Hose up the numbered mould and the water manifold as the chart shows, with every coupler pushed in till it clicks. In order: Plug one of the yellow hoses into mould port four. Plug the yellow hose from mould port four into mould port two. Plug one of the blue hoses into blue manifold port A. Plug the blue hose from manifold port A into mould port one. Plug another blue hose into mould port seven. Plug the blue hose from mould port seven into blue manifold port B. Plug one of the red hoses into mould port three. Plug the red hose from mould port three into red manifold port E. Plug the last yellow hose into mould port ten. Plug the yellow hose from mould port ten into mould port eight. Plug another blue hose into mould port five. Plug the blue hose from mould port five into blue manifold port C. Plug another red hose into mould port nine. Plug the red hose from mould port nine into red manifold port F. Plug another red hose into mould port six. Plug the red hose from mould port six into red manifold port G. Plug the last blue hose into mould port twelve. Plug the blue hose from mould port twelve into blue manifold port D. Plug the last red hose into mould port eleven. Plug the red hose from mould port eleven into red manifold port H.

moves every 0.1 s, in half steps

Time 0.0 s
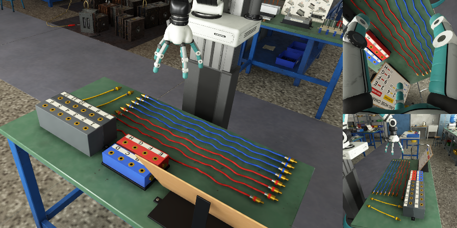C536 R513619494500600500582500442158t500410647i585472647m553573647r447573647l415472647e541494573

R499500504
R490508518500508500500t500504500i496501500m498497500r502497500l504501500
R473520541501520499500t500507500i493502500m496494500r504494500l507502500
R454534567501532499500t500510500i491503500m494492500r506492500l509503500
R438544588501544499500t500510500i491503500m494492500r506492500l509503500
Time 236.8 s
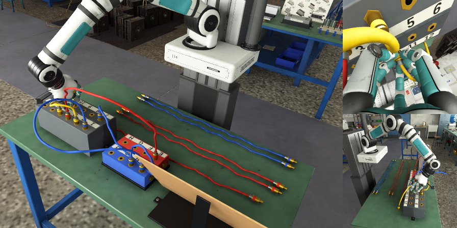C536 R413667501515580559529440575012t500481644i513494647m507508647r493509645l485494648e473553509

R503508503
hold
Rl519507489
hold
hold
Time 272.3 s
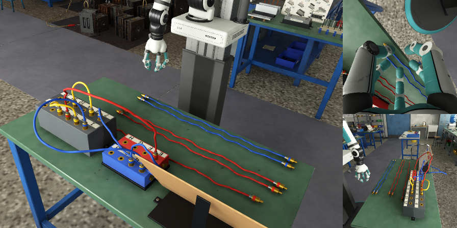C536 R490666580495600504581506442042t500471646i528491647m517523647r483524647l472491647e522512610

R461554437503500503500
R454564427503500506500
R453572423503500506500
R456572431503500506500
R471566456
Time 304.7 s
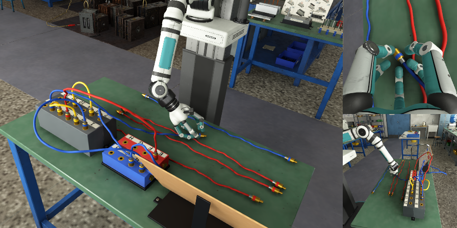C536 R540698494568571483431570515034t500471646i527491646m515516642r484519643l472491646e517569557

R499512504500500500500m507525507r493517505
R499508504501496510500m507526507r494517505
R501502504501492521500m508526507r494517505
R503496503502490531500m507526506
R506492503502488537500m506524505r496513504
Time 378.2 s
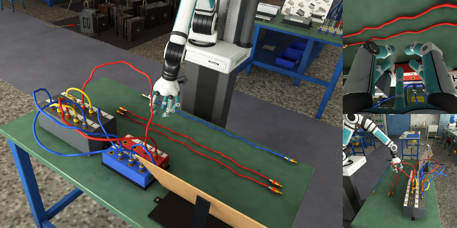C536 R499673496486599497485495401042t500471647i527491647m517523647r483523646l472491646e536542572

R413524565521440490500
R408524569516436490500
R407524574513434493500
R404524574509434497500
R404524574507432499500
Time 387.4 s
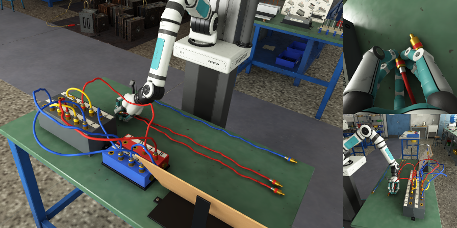C536 R454699526439571536560571463017t500482646i515496647m510512645r489512644l485496647e518567552

R503504503501500499500
hold
Ri496501498r501504501l504500498
Ri497501499r501503501l503500499
Rt500501500i499500500m500501500r500501500l501500500
Rt500499500i501500500l499500500
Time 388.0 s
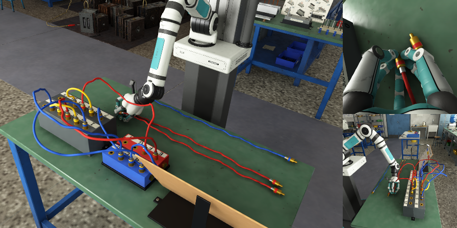C536 R455699526440571536561570463018t500482646i515495647m511512645r489513645l485495647e518567552

Rm501501500r499501500
Rr499502500
R499504504t500499500i501500500m501502501l499500500
Rt500497500i503499500m503505501r497505501l497499500
Rt500492500i508497500m505509501r494510502l492497500
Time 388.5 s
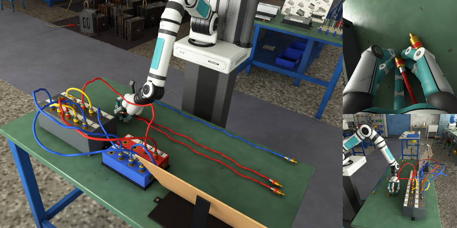C536 R455699526440571536561570463020t500480646i517495647m511512645r489512644l483495647e518567552

Rt500488500i511496500m508514502r491516503l489496500
Rm508516502r490518503
Rt500497501m508517503r491519504l495498500
Rt500502500m507517503r491519504
Rm507517504r492519504
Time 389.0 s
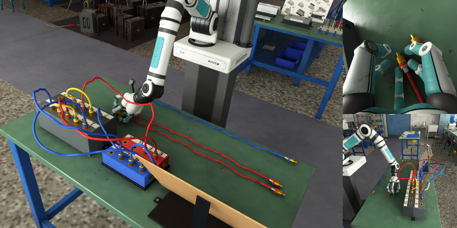C536 R454698526440571536561570463038t500470647i528491647m516519644r483519644l473491647e518566553

Rm506517504r492519504
R504512504501500499500m506517505r493519505
R501506504493500487500m506517505r493520505
R498496507486500474500m505518505r493521506
R496488510479500464500
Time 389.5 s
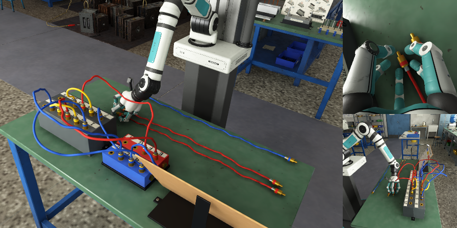C536 R454697526447579531568561459047t500471646i528491647m519526646r480527646l473491647e517562557

R494482511477500459500m503513504r496516504
R493478510475500457500m502506502r498511502
R491474508475500457500m497493500r502497500
R493476507477500461500m496487498r505486498
R494482506481500469500m496488497r506484497
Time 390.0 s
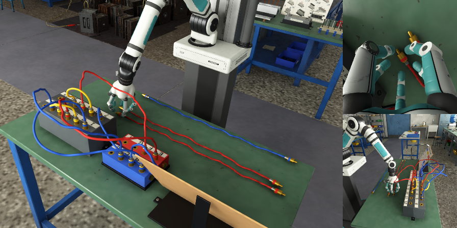C536 R454692527481598511584522450056t500471646i528491647m520531649r478536649l473491647e511553571

R496490504489500480500m497492498r505488498
R500496503
Rm499498499r501497499
hold
hold
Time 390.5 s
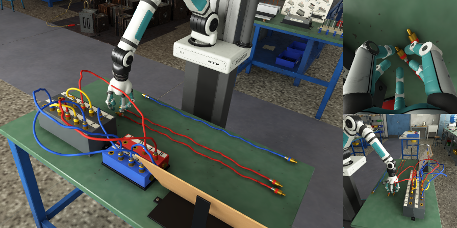C536 R453690527490599507585512449042t500471646i528491647m517523646r483524646l473491647e509552574

hold
hold
R500502503
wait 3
R511516495499500501500
R520532489
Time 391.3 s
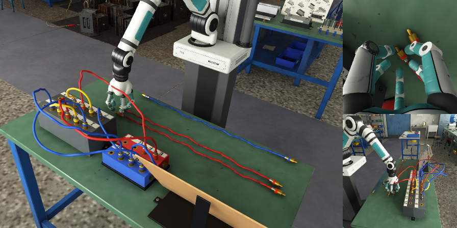C536 R454692527489599506585512449042t500471646i528491647m517523646r483523646l473491647e509553573

R514532492
R504520499
R500512503499498499500
R500510503
R499510504
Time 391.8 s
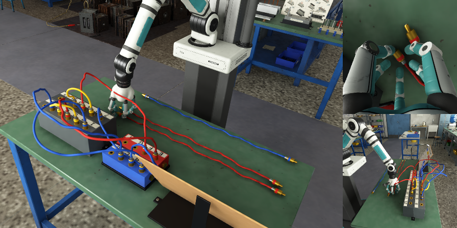C536 R456698525490599506585512449042t500471646i528491647m517523646r483524646l473491647e508556570

R499508504
R497506503
R497506503
Rt500500501
R500502503
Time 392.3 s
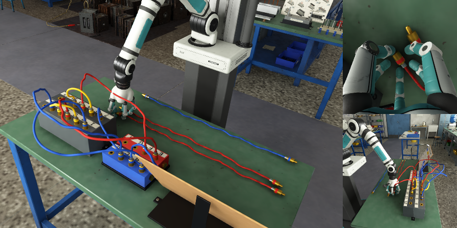C536 R455699525490599506585512449042t500471646i528491647m517523646r483524646l473491647e507557570

Rt500499501
hold
hold
R500502503
R500504503
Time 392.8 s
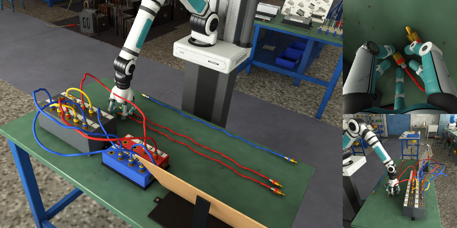C536 R455699526489599506585512449042t500471647i528491647m517523646r483524646l473491647e507557570

hold
hold
hold
hold
hold
Rt500499500
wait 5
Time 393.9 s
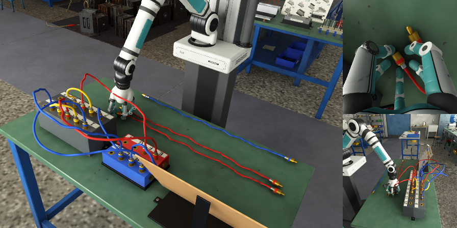C536 R455700526489599506585512449042t500471646i527491646m517523646r483524646l473491647e507557570

Ri500501499
hold
hold
Ri500500501
Ri500499501
Rt500500501
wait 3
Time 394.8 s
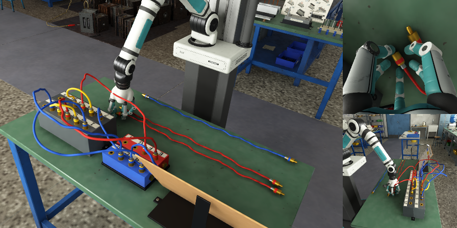C536 R455700526489599506585512449042t500471647i527491647m517523646r483524646l473491647e507557570

Rt500500499
hold
hold
hold
Ri499501500l501500500
Rt500503501i496502500m498497500r502497500l504502500
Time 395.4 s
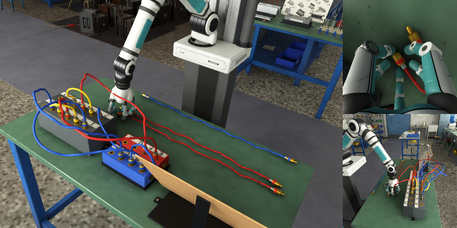C536 R455700526490599506585512449042t500471646i527491647m517523646r483524646l473491647e507557570

R501502501t500504501i495502500r503496500l505502500
R501502501500500503500t500504500i495502500m497496500l505502500
Rt500506500i495502500m497496500r503496500l506502500
R501502501501500501500t500506500i495502500m497496500r503496500l506502500
R503500503507500510500t500505500i494502500m497496500r503496500l506502500
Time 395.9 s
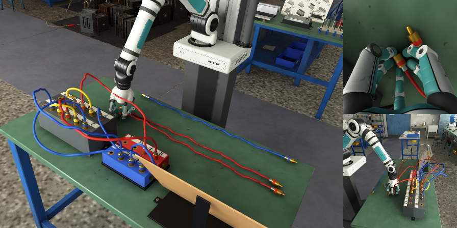C536 R455700526488599506585514449030t500477647i520494647m513518647r486518647l480494647e507557569

R504498501512500519500t500506500i494502500m497496500r503496500l506502500
R508498500518500530500t500501500i494502500m501500500r501500500l506502500
R510498499523500539500t500500499i494502499m500500499r500500499l506502499
R509500497526500544500t500503498i498500499m499499499r502499499l503501498
R507500496528500546500t500506498i496501497m496496498r503496498l505501497
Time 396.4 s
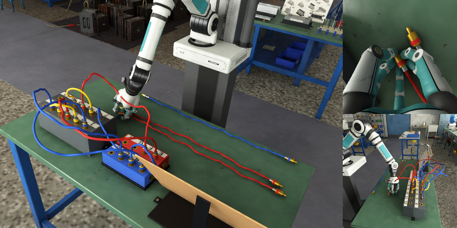C536 R456699525461589523577546455027t500479647i515496648m513517646r487517646l485496648e514559561

R507500499526500544500
R507500499525500546500
R507498499526500547500i495500498
R506496497528500546500m498498499r503498499
R507492499526500544500
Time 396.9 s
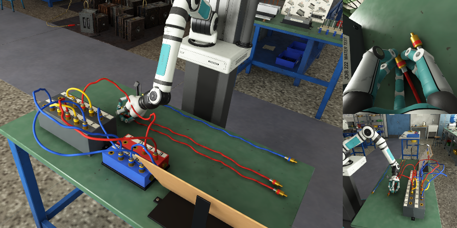C536 R457697525430558541550581470023t500481647i515497647m512515646r488515646l485496647e522572547

R506488500523500541500
R504490501515500527500
R501496501
hold
R500500503501500501500i495499498l506499497
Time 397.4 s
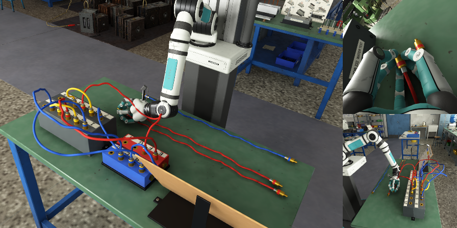C536 R457695524420538547532592480021t500482647i515497647m511515646r489515646l485496647e524580541

R500500503
Ri496500498m498498499l505500498
hold
hold
Rt500504498i492502496m496495497r504495497l508503496
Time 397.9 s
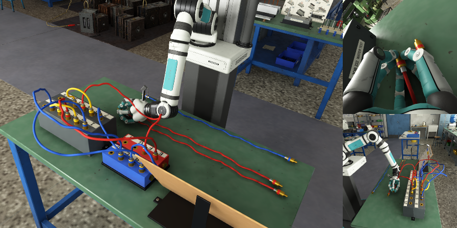C536 R457695524420537547532593481020t500483646i515496647m511515646r489515646l486495647e524580541

Rt500508496i487504493m493491494r507490494l513504492
Rt500509495i484505491m491488492r509488492l516505490
hold
Rm492490493r508490493
hold
